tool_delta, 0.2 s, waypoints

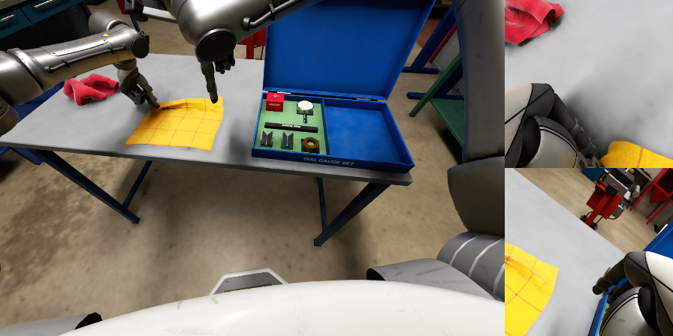R -85 248 435, 0 100 0, 11 0 99, 74, tips 9 -10 133, 17 112 134, 6 47 80, -11 43 72. L -360 428 595, 45 88 -16, 83 -48 -29, 0, tips 17 -41 135, 18 -56 136, 7 -49 68, -11 -47 60. Base. Head -8 54. Camera 1270, 0 81 59, 100 0 0

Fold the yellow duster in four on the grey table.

R500500500500500500501t500500500m500500500r501500501 L507504490514498505500t505461480i507537479m500500500r500500500 B500500500 E499499
